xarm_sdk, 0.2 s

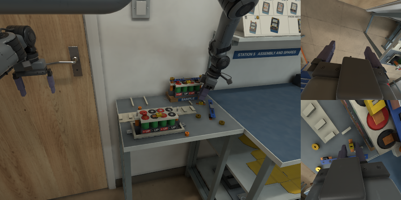R 407 -609 50, 12 23 -96, 89 -46 0, 28. L 419 146 174, 0 0 -100, 0 -100 0, 94. Base. Camera -325 -77 507, 83 -27 -49, -30 -95 2
right.set_servo_cartesian([406.6, -608.8, 49.7, -179.9, -15.2, 62.7])
right.set_gripper_position(257)
left.set_servo_cartesian([418.5, 146.0, 173.7, -180.0, 0.0, 0.0])
left.set_gripper_position(850)
base.move(0.0, 0.0, 0.0)

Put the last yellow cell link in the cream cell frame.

right.set_servo_cartesian([406.5, -609.2, 49.4, -180.0, -15.1, 62.8])
base.move(-0.1, -0.2, 0.0)
